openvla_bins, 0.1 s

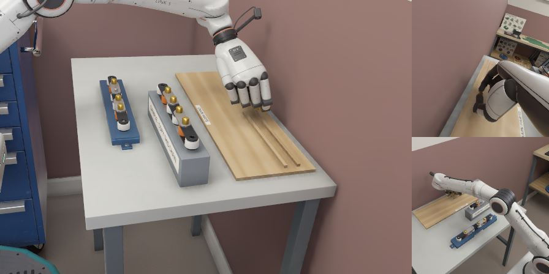R 143 -76 1155, 27 79 55, 30 48 -83, 0, tips 25 51 154, 26 81 157, 9 63 91, -14 59 81, -31 59 73. Base. Camera 1392, 8 -86 -51

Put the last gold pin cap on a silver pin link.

112 119 123 128 123 125 1 128 129 128 128 127 127 128 128 128 128 128 128 128 128 128 128 128 128
